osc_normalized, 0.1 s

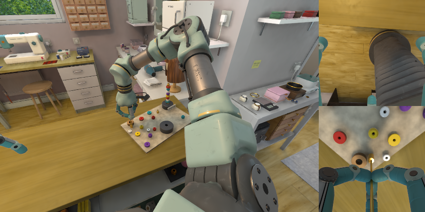R 487 -441 81, 0 0 -100, -4 100 0, 0, tips 0 -9 132, 7 4 132, -7 4 133. L 452 7 262, 0 0 -100, 0 -100 0, 142, tips 0 82 147, 71 -41 147, -71 -41 147. Head -57 36. Camera 74 -75 535, 44 -68 -59, -83 -55 0

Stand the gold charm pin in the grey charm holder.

[-0.046, -0.022, 0.044, 0.000, 0.000, 0.000, 1.00, 0.000, 0.000, 0.000, 0.000, 0.000, 0.000, 0.000, 0.000, 0.000, 0.000, 0.000, 0.000, 0.000, 0.000, 0.000, -1.00, 0.000, 0.000, 0.000, 0.000, 0.000, 0.000, 0.000, 0.000, 0.000, 0.000, 0.000]
